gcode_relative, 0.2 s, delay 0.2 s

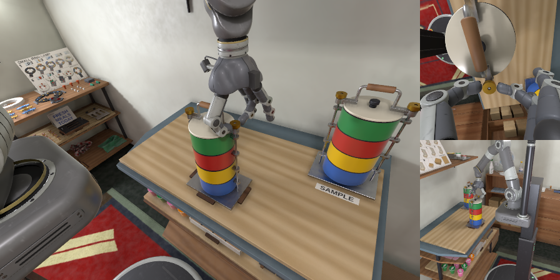R 466 -188 290, 0 0 -100, 97 -25 0, 28, tips 0 -28 158, 30 98 175, 0 23 159, -30 99 175. Base. Camera 114 -411 582, 58 52 -62, 60 -79 -11

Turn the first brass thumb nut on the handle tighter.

G91 G1 X-0.3 Y0.3 Z0.0 A0.0 B0.0 C8.5 S19.4
M100 (thumb) 0.0 -1.7 -0.1
M100 (index) 0.0 1.1 0.2
M100 (middle) 0.0 -3.7 0.4
